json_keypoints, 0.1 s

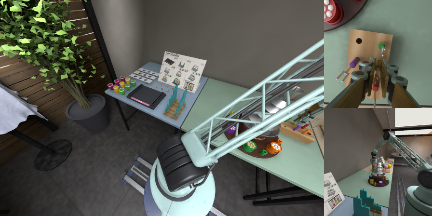R -536 -696 854, 0 0 -100, -11 -99 0, 11. Base. Camera 21 141 1443, 35 -59 -73, -86 -51 0
{"arm": {"points": [-536.9, -696.2, 973.7, -534.7, -680.5, 853.7, -538.0, -711.4, 853.7]}, "base": [0.0, 0.0, 0.000]}

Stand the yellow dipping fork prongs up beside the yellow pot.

{"arm": {"points": [-536.8, -696.1, 995.6, -535.3, -685.9, 875.6, -537.5, -706.2, 875.6]}}
